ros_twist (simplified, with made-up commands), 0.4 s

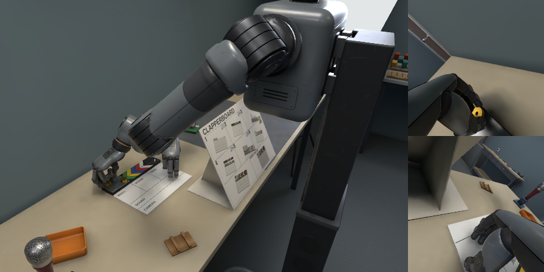R 427 -14 20, 0 0 -100, -50 87 0, 34, tips 17 22 123, 26 72 125, 6 72 124, -13 40 66. L 580 189 39, -1 1 -100, -43 -90 0, 16, tips 17 -29 123, 25 -61 124, 6 -62 124, -13 -41 57. Base. Camera -115 779 711, 41 -77 -49, -87 -49 4

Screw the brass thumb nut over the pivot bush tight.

right_twist: {linear: {x: 0.000, y: 0.000, z: 0.000}, angular: {x: 0.00, y: 0.00, z: 0.00}}
right_gripper: {position: 0.036}
right_thumb: {thumb_x: 0.000, thumb_y: 0.000, thumb_z: 0.000}
right_index: {index_x: 0.000, index_y: 0.000, index_z: 0.000}
right_middle: {middle_x: 0.000, middle_y: 0.000, middle_z: 0.000}
right_ring: {ring_x: 0.000, ring_y: 0.000, ring_z: 0.000}
left_twist: {linear: {x: -0.002, y: -0.002, z: -0.003}, angular: {x: -0.02, y: 0.01, z: -2.08}}
left_gripper: {position: 0.001}
left_thumb: {thumb_x: 0.000, thumb_y: 0.000, thumb_z: 0.000}
left_index: {index_x: 0.000, index_y: 0.000, index_z: 0.000}
left_middle: {middle_x: 0.000, middle_y: 0.000, middle_z: 0.000}
left_ring: {ring_x: 0.000, ring_y: 0.000, ring_z: 0.000}
cmd_vel: {linear: {x: 0.000, y: 0.000}, angular: {z: 0.000}}
